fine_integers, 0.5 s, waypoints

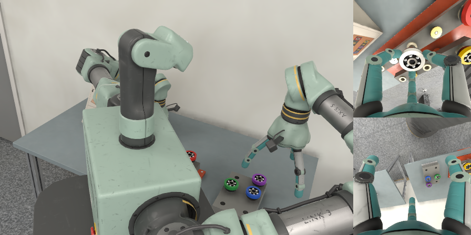R 383 14 445, 0 0 -100, 0 100 0, 142, tips 0 -82 147, 71 41 147, -71 41 147. L 247 630 157, 0 0 -100, 64 -77 0, 50, tips 0 33 146, 29 -16 146, -28 -16 146. Base. Camera -90 -515 971, 30 80 -52, 95 -31 6
38345,1435,44518,-44,-31378,18,14210,0,-8183,14668,7070,4081,14674,-7071,4081,14674,24688,62960,15650,-29500,-10709,38,5016,0,3323,14595,2915,-1608,14590,-2826,-1647,14575,0,0,0

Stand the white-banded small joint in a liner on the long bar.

38305,1413,44533,-43,-31376,25,14210,0,-8180,14669,7068,4079,14675,-7068,4079,14675,24678,62928,12646,-29500,-10696,33,3522,0,2304,14302,1412,-895,14087,-1359,-923,13992,3,-8,1
